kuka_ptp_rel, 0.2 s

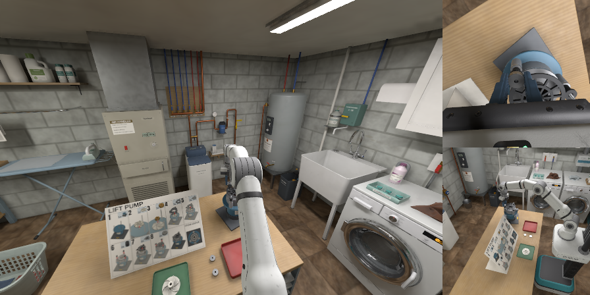R joints 14 48 60 0 71 5, 727 -171 211, 0 0 -100, -34 -94 0, 24. Torso joints 592. Base. Camera 13 120 780, 87 -29 -39, -32 -95 0

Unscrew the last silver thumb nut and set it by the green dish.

PTP_REL {A1 -0.01, A2 0.29, A3 -0.58, A4 0.04, A5 0.60, A6 -23.87}
GRIP(0.0)
